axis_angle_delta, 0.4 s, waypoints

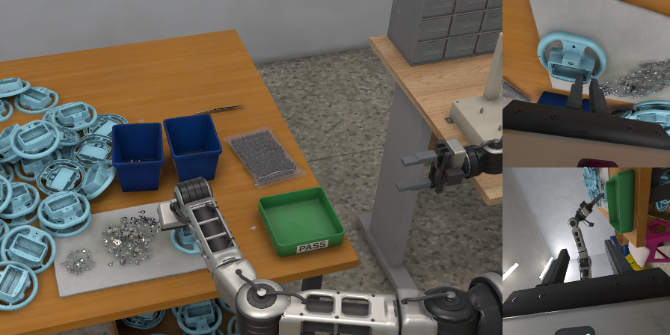R 490 73 134, 0 100 0, 0 0 -100, 60. L 553 540 45, 50 -1 -87, 1 100 0, 13. Camera -650 806 1304, 71 -24 -66, -30 -95 3

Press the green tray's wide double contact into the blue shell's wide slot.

right position: 0.0 0.0 0.0
left position: -0.1 0.0 0.1; rotation: 0.02 1.00 0.00 7.3
